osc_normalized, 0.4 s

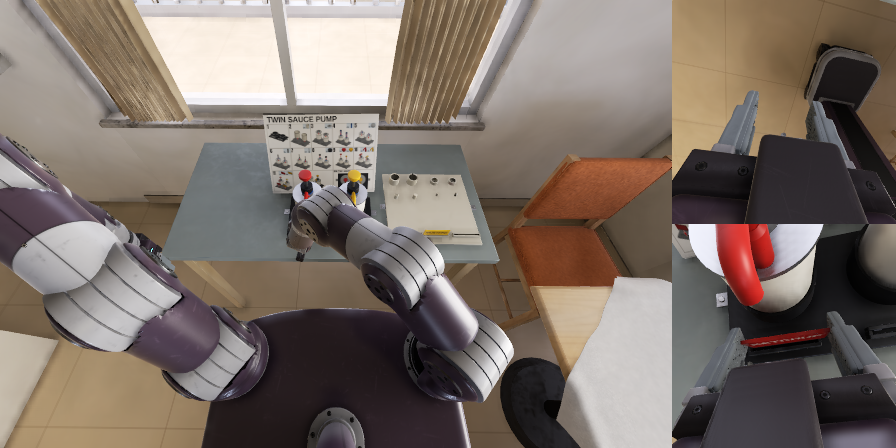R 520 98 64, 71 -1 -71, 0 -100 1, 89. L 274 467 214, -1 -1 -100, 2 -100 1, 54. Base. Head 0 58. Camera 11 3 868, 53 0 -85, 0 -100 0

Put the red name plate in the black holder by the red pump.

[-0.022, 0.042, -0.055, -0.097, 0.004, -0.002, -0.69, 0.000, 0.000, 0.000, 0.000, 0.000, 0.000, -0.14, 0.000, 0.000, 0.000, 0.000, 0.000]
